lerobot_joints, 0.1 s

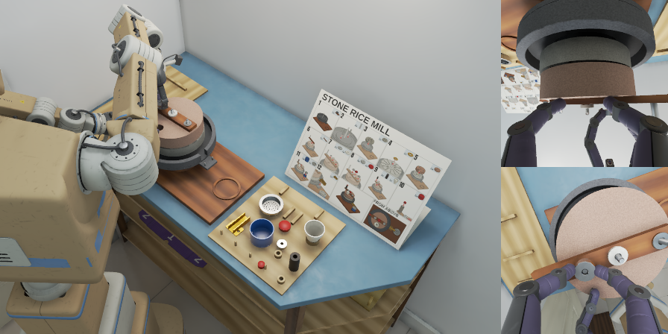R joints 97 -4 -136 29 -71 43 -82, 531 -221 222, 0 -1 -100, -87 -50 1, 22, tips 0 -19 145, 0 20 146. L joints 76 -9 -120 71 2 -24 8, 456 -196 198, 47 -75 -46, 84 53 0, 49, tips 0 33 145, 0 -33 147. Torso joints 593. Base. Camera -566 -527 1229, 64 2 -77, 3 -100 0
{"right_j1.pos": 97.2, "right_j2.pos": -4.1, "right_j3.pos": -136.0, "right_j4.pos": 29.1, "right_j5.pos": -71.1, "right_j6.pos": 42.7, "right_j7.pos": -82.2, "right_grip.pos": 18, "right_thumb_x.pos": 0.0, "right_thumb_y.pos": -19.3, "right_thumb_z.pos": 145.0, "right_index_x.pos": 0.0, "right_index_y.pos": 19.5, "right_index_z.pos": 146.2, "left_j1.pos": 76.3, "left_j2.pos": -9.1, "left_j3.pos": -119.9, "left_j4.pos": 71.1, "left_j5.pos": 2.4, "left_j6.pos": -24.2, "left_j7.pos": 7.7, "left_grip.pos": 39, "left_thumb_x.pos": 0.0, "left_thumb_y.pos": 33.3, "left_thumb_z.pos": 145.4, "left_index_x.pos": 0.0, "left_index_y.pos": -32.8, "left_index_z.pos": 146.6, "t1.pos": 592.7, "forward.pos": 0.0, "left.pos": 0.0, "turn_left.pos": 0.0}

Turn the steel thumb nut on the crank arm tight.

{"right_j1.pos": 97.2, "right_j2.pos": -4.7, "right_j3.pos": -137.6, "right_j4.pos": 28.8, "right_j5.pos": -70.2, "right_j6.pos": 44.2, "right_j7.pos": -53.9, "right_grip.pos": 6, "right_thumb_x.pos": 0.0, "right_thumb_y.pos": 1.2, "right_thumb_z.pos": 136.1, "right_index_x.pos": 0.0, "right_index_y.pos": -13.6, "right_index_z.pos": 129.2, "left_j1.pos": 76.2, "left_j2.pos": -9.2, "left_j3.pos": -120.1, "left_j4.pos": 70.8, "left_j5.pos": 2.4, "left_j6.pos": -24.2, "left_j7.pos": 7.6, "left_grip.pos": 38, "left_thumb_x.pos": 0.0, "left_thumb_y.pos": 33.1, "left_thumb_z.pos": 145.2, "left_index_x.pos": 0.0, "left_index_y.pos": -32.0, "left_index_z.pos": 146.7, "t1.pos": 593.0, "forward.pos": 0.1, "left.pos": 0.1, "turn_left.pos": 0.0}
